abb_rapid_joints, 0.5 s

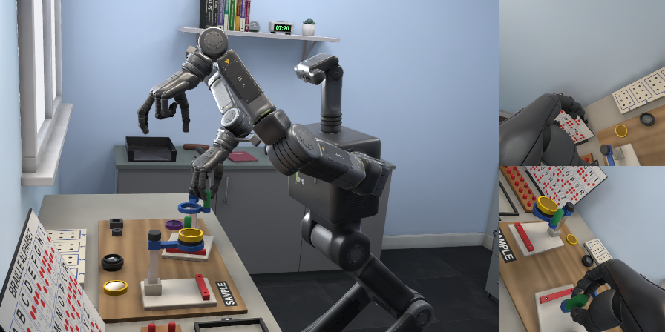R joints 138 17 -114 116 84 -58 84, 431 21 190, 1 -1 -100, 95 30 0, 13, tips 15 32 125, 24 61 126, 5 59 126, -10 43 56, -22 42 51. L joints 114 19 -50 61 56 -108 30, 603 169 415, 0 0 -100, -100 -1 0, 81, tips 15 2 124, 23 -92 125, 6 -96 125, -10 -40 66, -22 -39 60. Torso joints 226. Base. Camera 973 1408 669, -42 -87 -25, -91 41 7
T_ROB_R: MoveAbsJ [138.5,17.4,-113.5,116.0,84.2,-58.0,84.3], vmax, fine, tool0;
T_ROB_R: g_MoveTo 13.0;
T_ROB_R: Set_thumb [14.7,32.1,124.7];
T_ROB_R: Set_index [23.6,61.4,125.6];
T_ROB_R: Set_middle [5.2,58.9,125.8];
T_ROB_R: Set_ring [-9.9,42.8,56.0];
T_ROB_R: Set_little [-21.6,42.2,50.9];
T_ROB_L: MoveAbsJ [113.7,18.7,-49.9,60.8,55.7,-107.8,30.2], vmax, fine, tool0;
T_ROB_L: g_MoveTo 81.3;
T_ROB_L: Set_thumb [15.2,2.3,124.3];
T_ROB_L: Set_index [23.4,-92.1,125.3];
T_ROB_L: Set_middle [5.9,-95.9,125.3];
T_ROB_L: Set_ring [-9.7,-40.3,66.0];
T_ROB_L: Set_little [-21.7,-39.3,60.1];
Set_torso [225.9];
Set_base [0.0,0.0,0.0];

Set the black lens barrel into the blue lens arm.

T_ROB_R: MoveAbsJ [140.3,17.8,-112.7,115.1,87.4,-58.5,81.9], vmax, fine, tool0;
T_ROB_R: g_MoveTo 37.6;
T_ROB_R: Set_thumb [14.6,18.9,123.9];
T_ROB_R: Set_index [23.5,75.5,124.8];
T_ROB_R: Set_middle [5.2,73.8,124.9];
T_ROB_R: Set_ring [-9.9,41.8,60.0];
T_ROB_R: Set_little [-21.6,41.1,53.9];
T_ROB_L: MoveAbsJ [101.1,17.7,-52.4,69.3,50.7,-101.5,38.8], vmax, fine, tool0;
T_ROB_L: g_MoveTo 68.2;
T_ROB_L: Set_thumb [15.2,-4.8,124.3];
T_ROB_L: Set_index [23.7,-89.1,125.3];
T_ROB_L: Set_middle [5.8,-91.2,125.3];
T_ROB_L: Set_ring [-10.7,-40.2,66.0];
T_ROB_L: Set_little [-20.4,-39.3,59.9];
Set_base [-0.1,0.1,0.0];
